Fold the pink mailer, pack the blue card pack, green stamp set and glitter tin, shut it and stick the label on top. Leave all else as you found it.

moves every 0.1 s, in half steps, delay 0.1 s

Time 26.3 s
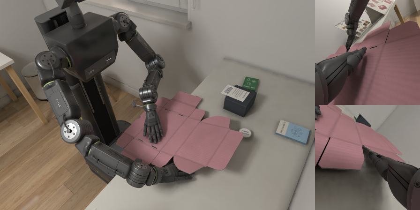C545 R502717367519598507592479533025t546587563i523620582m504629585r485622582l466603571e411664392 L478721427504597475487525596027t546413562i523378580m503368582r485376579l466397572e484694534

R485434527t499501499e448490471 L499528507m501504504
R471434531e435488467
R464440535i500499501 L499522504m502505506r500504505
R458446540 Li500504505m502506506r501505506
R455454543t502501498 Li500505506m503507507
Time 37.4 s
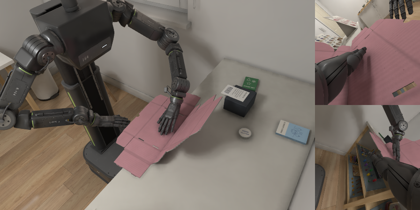C545 R429726442514599503595485527025t547587563i522620582m504629585r485622582l466603571e337659412 L501717438497600492551508586023t546413562i526382584m508371586r489381585l467397571e507654529

R551492466 Li496509508r496507507
R539470473 Li496508507m494520516r495508507
R526454483 Li495507506m494520516
R515444490 Li495506506r497508506
R514438491 Li496506505m495519515r497506505
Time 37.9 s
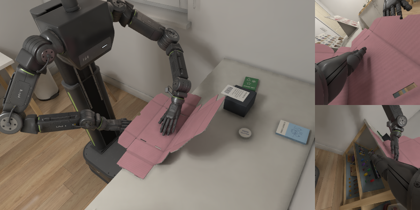C545 R438722436514599503595485527025t547587563i522620582m504629585r485622582l467603572e342659407 L502717438497600492550509586022t546413562i523383585m504372587r485382586l467397571e507654529

R518440489 Li497505505r498505504
R524444486500500500500 Li497504504m496519515r499504504
R529452481l499501498 Lr499504503
R537456475l499502497 Li498504504m496518515r499503503
R543464472l498503496 L506526505r500502503
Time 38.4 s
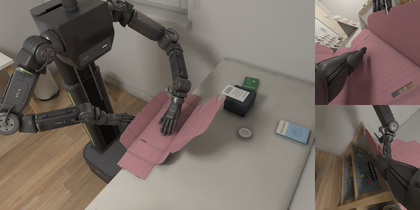C545 R441710433513599504595486527025t547587563i522620582m504629585r486621582l468599576e345657402 L502717438497600492550509586023t546413562i521382584m502371586r483381585l467397571e507654529

R548472469l497505494 Li499504504m498519516r501503503
R551484466l497505494 Li500504504r501503503
R552492464r498502497l497505494 Li500504504r502502502
R551504466r498503497l497504495 Li500504503m499520517r502502502
R550514467r497503497l497503496 Li500503503r502502502
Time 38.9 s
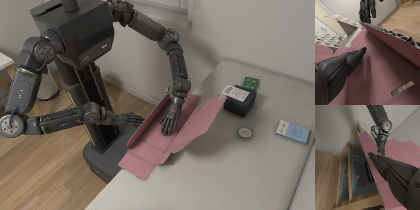C545 R451706427513599504595486527024t547587563i522620582m504629585r488620584l466604570e353659399 L502717438498600492549508587025t546413562i521381583m502370585r484380583l467397571e507654529

R519510488r496503496l500500501 Li501503503r502502502
R477498516r495502497l501498503 Lm499521518
R435494535499498501500r495502497 Lm499521518r502502502
R411500534497492506500r495502498l501498502
R405508508496484510500 Lr501501502
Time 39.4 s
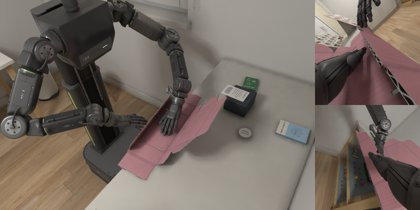C545 R449706428514599503595486528024t547587563i522620582m504629585r485623580l466603571e349656399 L503718438497600492549508587025t546413562i522380582m504370584r485379582l467397571e507654529

R407512476495476514500r497500500 Li500503503
R417512442495470517500r499499501 Lm499522518
R429512415494468519500r502498502 Lr502501501
R440510397492468517500r503499501 Lm498523519r502502502
R445508392492470517500r502499501 Lm498524519r501501501
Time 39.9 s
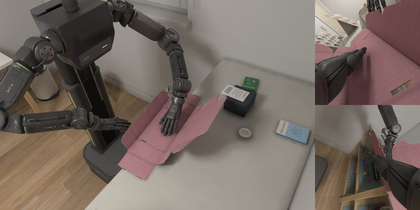C545 R430708418503600500588497547024t547587563i522620582m504629585r483622581l466603571e342635390 L503718438497600492549508587025t546413562i523380582m504370584r485379583l467397571e507654529

R459506418495476514500 Li500503504
R479502455 Lm498524519
Li500502503m498524519r501501500
Lr501500499
Li499504504r501500499
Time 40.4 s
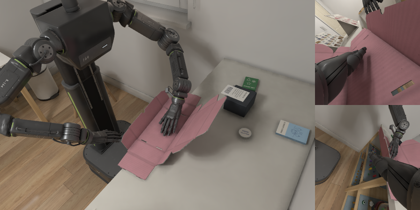C545 R423709405496600497581505558024t547587563i522620582m504629585r485622582l466603571e342630389 L503718438497600492549508587025t546413562i523380582m504370584r486379583l467397571e507654529

Li499505505m498525520r501500499
R515502492 Lr501500498
R533500479 Li500503502r500499497
R548500469500498500500 Li500502501r500499496
R557500465 Li500501501r500498495
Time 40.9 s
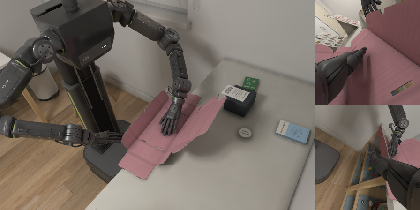C545 R427709402496600497581505558024t547587563i522620582m504629585r485622582l466603571e345634388 L503718438497600492549508587025t546413562i522380582m504370584r485378582l467397571e507654529

R558498467l500500501 Li500503503m498526520r500498495
R560496471499498499500l500501500 Lr500500499
R561492478 Li500502503m499527521r500499500
R563488491500498500500l500501499 Li500502502
R562486503500498500500r499501499l500499500 Lm499528521r500500502
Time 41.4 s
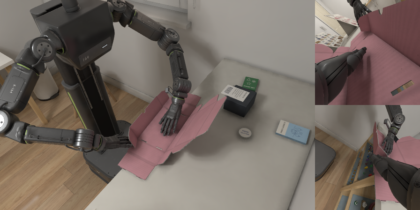C545 R440708397496600497580505560024t547587563i522620582m504628586r486621583l467604571e355643388 L503718438497600492549508587025t546413562i522380582m503370584r485376579l467397571e507654529

R561486516m499500500 Li500502502r500502503
R556490528499498499500m498501499l500500499 Li500502503
R548494534l500501499 Li500502502
R520496508500498500500m499502498
R486496465i501502498m500501499 Li500502502
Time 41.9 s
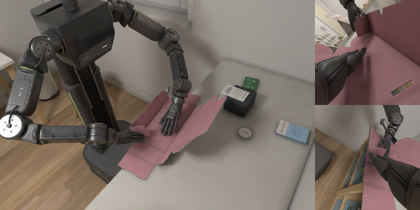C545 R451706401496600497579505561024t547587563i522619583m503628586r485622582l467603571e364649388 L503718438497600492549508587025t546413562i522380581m504370584r485378581l467397571e507654529

R458496428i501502498 Li500502503
R444498413i501502498 Li500502502
R454504403i500500499 Lr500501501
R472510398499498501500i500499500 Li500502502r500500501
R510514398499494501500 Li500502503
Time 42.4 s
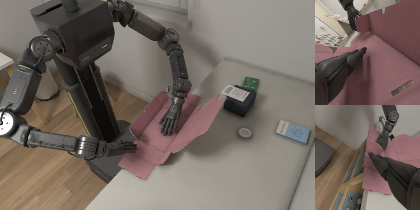C545 R442706382497600497579505562025t547587563i522620581m503629585r485622582l467603571e359644387 L503718438497600492549508587025t546413562i522380581m504370584r485378581l467397571e507654529

R549514403499492501500 Li500502502
R583512413497492503500i500500501 Li500502502r500500499
R602510426497492503500 Lr500501500
R612506432496492502500 Li500502503
R615504435496492502500
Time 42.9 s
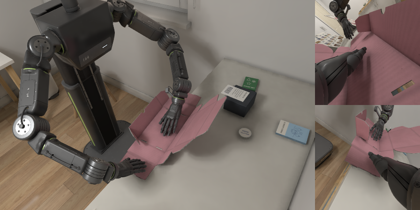C545 R458709363496600497575505566025t547587563i522620582m503629585r485622582l467603571e385649386 L503718438497600492549508587025t546413562i523380582m504370584r485379583l467397571e507654529

R603504451496494502500 Li500502502r500499499
R587502474497494500500 Li500501501
R568502503i500500499 Lr499499498
R552500529497496500500 Lm498528521
R536498547 Li499502502
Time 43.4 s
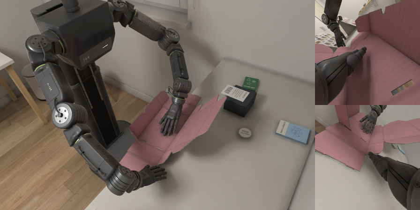C545 R476710358496600496572506569024t547587563i522620582m503629585r485622582l467603571e415642392 L503718438497600492549508587025t546413562i523379581m504370584r485378582l467397571e507654530

R518492557499498499500 Lr500500498
R498482558i500500501e421530479 Lr500500498
R481476556501498499500e414516475 Lr500500497
R472476556e420504475 Lr500499496
R474480560504498498500i501501499e433504481 Lr500498496
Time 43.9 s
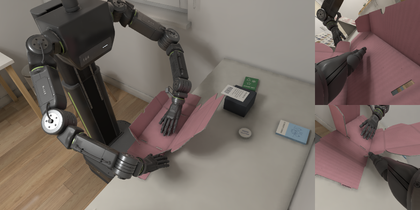C545 R476706370496600495571506570024t547587563i522619583m503629585r485622582l467603571e399647388 L503718438497600492549508587025t546413562i522380581m503370584r485378581l467397571e507654530

R485486566504496498500 Lr500501500
R500492568i502502498 Lr500501502
R514496567 Li500501502r500502503
R521498566501498499500 Lr500501503
R513500545m502501499
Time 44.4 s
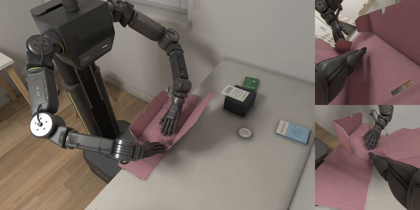C545 R476704385497600496570505571024t547587563i523621581m502627587r485622582l467603571e393649388 L503718438497600492549508587025t546413562i522379581m503370584r485378581l467397571e507654529

R490500499501498499500m502502498 Li500503504r500501501
R466500455 Li500504504r500500501
R449500425 Li500501501
R442502416 Li500503503
R439504413 Li500501501r500502502
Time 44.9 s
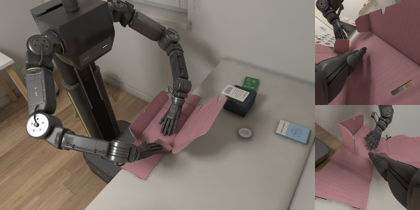C545 R469704377498600497570503572025t547587563i523621581m504629585r485622582l467603571e388648386 L503718438497600492549508587025t546413562i522380582m504370584r485378582l467397571e507654529

R448502427 Lr500503503
R467502456m499500500 Li500501500r500502502
R487500482 Lr500500499
Li500501501
hold
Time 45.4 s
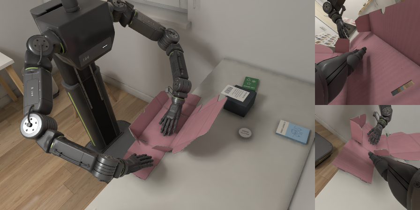C545 R462704367498600497570503572025t547587563i523621581m503629585r485622582l467603571e386647385 L503718438497600492549508587025t546413562i522380581m504370584r485378581l467397571e507654529

Li500500501m499528521r500501501
R483504509501506499500 L503522506515502495500i500501502r500500501
R443510529503520494500e408496496 L504522504515508495500
R407516547505534491500 L509522503514512494500i500501501r500501501
R385518559507542490500 L509522503514516494500r500501501
